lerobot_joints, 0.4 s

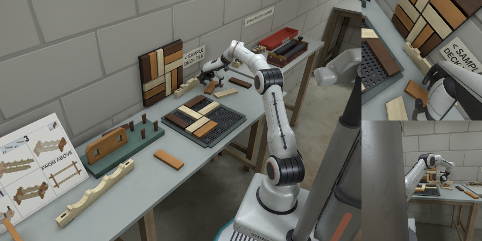R joints 52 42 59 14 66 -89, 606 -531 881, 0 -11 -99, 100 7 -1, 31, tips 23 30 158, 23 103 160, 8 62 106, -14 57 94, -30 55 84. Torso joints 356. Base. Camera 37 882 1787, 38 -70 -61, -88 -48 -1
{"j1.pos": 52.1, "j2.pos": 41.5, "j3.pos": 59.5, "j4.pos": 14.0, "j5.pos": 66.2, "j6.pos": -88.7, "grip.pos": 23, "thumb_x.pos": 22.5, "thumb_y.pos": 30.1, "thumb_z.pos": 158.0, "index_x.pos": 22.7, "index_y.pos": 103.1, "index_z.pos": 159.6, "middle_x.pos": 8.4, "middle_y.pos": 61.6, "middle_z.pos": 105.6, "ring_x.pos": -13.9, "ring_y.pos": 56.9, "ring_z.pos": 94.0, "little_x.pos": -30.3, "little_y.pos": 55.3, "little_z.pos": 84.5, "t1.pos": 355.6, "forward.pos": 0.0, "left.pos": 0.0, "turn_left.pos": 0.0}

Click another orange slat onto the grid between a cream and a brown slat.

{"j1.pos": 51.9, "j2.pos": 42.5, "j3.pos": 60.7, "j4.pos": 15.6, "j5.pos": 63.9, "j6.pos": -89.4, "grip.pos": 21, "thumb_x.pos": 23.5, "thumb_y.pos": 33.1, "thumb_z.pos": 155.0, "index_x.pos": 23.7, "index_y.pos": 100.1, "index_z.pos": 156.7, "middle_x.pos": 8.4, "middle_y.pos": 61.6, "middle_z.pos": 105.2, "ring_x.pos": -14.0, "ring_y.pos": 56.9, "ring_z.pos": 94.1, "little_x.pos": -29.9, "little_y.pos": 55.3, "little_z.pos": 83.8, "t1.pos": 355.6, "forward.pos": 0.1, "left.pos": -0.1, "turn_left.pos": 0.0}
